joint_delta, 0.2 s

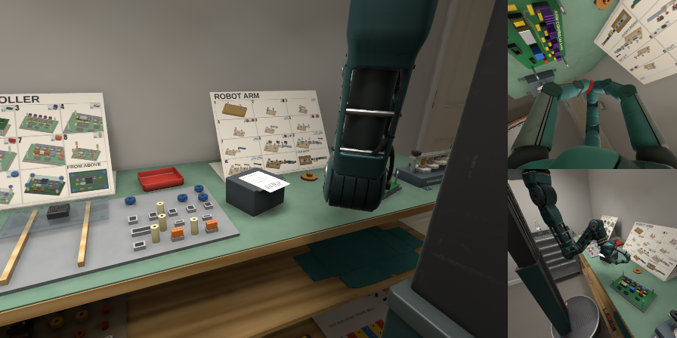R joints 43 6 130 -15 -114 -29, 390 -311 172, 66 -53 -53, 64 1 77, 0, tips 0 -13 151, 6 4 150, -5 3 150. Torso joints 740. Base. Camera -167 290 365, 83 -43 -36, -45 -89 3

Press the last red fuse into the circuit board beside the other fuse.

R558534454624499677528t500527482i471483473m530483472 B500500500
